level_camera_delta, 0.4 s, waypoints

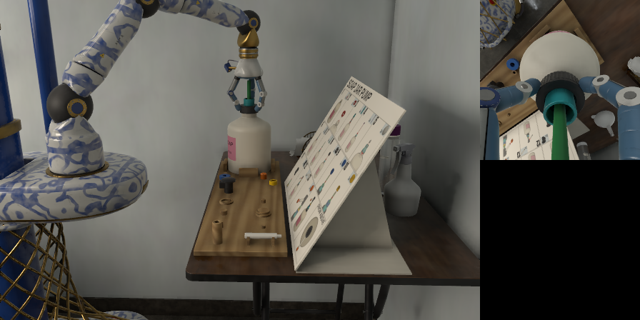R 26 253 1429, 1 100 1, 95 -1 30, 52, tips 0 -34 145, 31 16 146, -29 16 146. Base. Camera 476, 0 29 96, 100 1 0

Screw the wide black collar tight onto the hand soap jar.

R502502499500599501485t500510497i482495494m514492495 B500500500
